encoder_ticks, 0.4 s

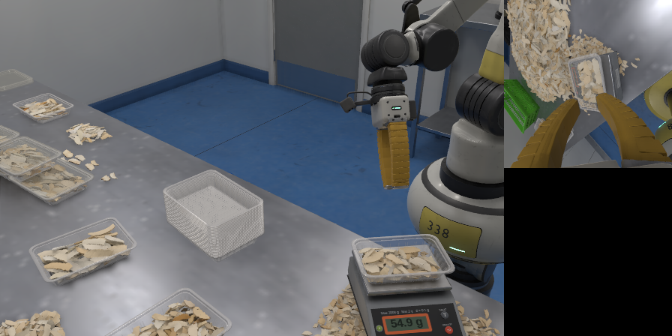R joints 25 -12 127 32 81 -165, 393 -21 229, 36 41 -84, -57 -62 -54, 30. Torso joints 50. Camera 1180 393 762, -61 -62 -49, -70 71 -4
2335,1908,3488,2410,2972,166,30,50

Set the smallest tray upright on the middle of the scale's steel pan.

2335,1910,3490,2413,2970,166,30,50
